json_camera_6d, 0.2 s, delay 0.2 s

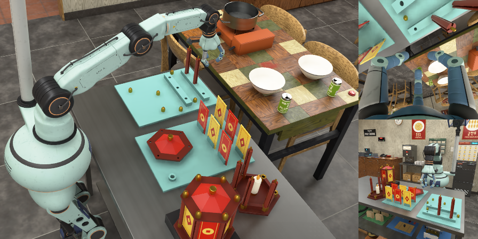R 144 -278 1922, 9 63 77, 52 -69 51, 47, tips 0 -31 147, 27 16 147, -28 16 147. Base. Camera 2186, 8 -72 -69
{"arm": {"position": [0.144, -0.278, 1.922], "rotation": [-0.850, -0.351, 0.394, 0.519, -0.688, 0.507], "gripper": 0.047, "thumb": [0.000, -0.031, 0.147], "index": [0.027, 0.016, 0.147], "middle": [-0.028, 0.016, 0.147]}, "base": [0.000, 0.000, 0.000]}

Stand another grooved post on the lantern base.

{"arm": {"position": [0.144, -0.277, 1.922], "rotation": [-0.850, -0.351, 0.394, 0.519, -0.688, 0.507], "gripper": 0.047, "thumb": [0.000, -0.030, 0.147], "index": [0.026, 0.015, 0.147], "middle": [-0.028, 0.016, 0.147]}, "base": [0.001, 0.062, -0.005]}
